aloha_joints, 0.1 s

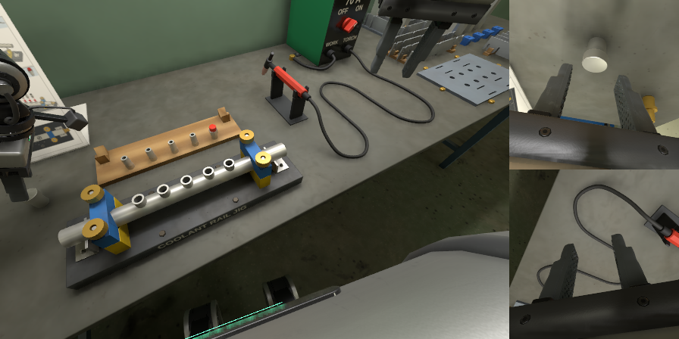R joints 111 73 -83 116 -78 110 -101, 360 -331 216, 8 -6 -100, 56 83 -1, 38. L joints 99 49 -106 102 -99 105 -28, 431 319 68, -9 47 -88, -98 -18 0, 46. Torso joints 321. Base. Head -17 54. Camera 110 -22 385, 57 -18 -80, -30 -95 0
[1.729, 0.848, -1.856, 1.782, -1.733, 1.834, -0.488, 0.42, 1.935, 1.273, -1.448, 2.026, -1.356, 1.928, -1.760, 0.34, 0.321, 0.000, 0.000, 0.000, -0.303, 0.934]

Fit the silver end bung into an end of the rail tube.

[1.703, 0.855, -1.868, 1.782, -1.757, 1.807, -0.486, 0.42, 1.934, 1.273, -1.448, 2.026, -1.356, 1.928, -1.760, 0.34, 0.321, 0.000, 0.000, 0.000, -0.305, 0.933]
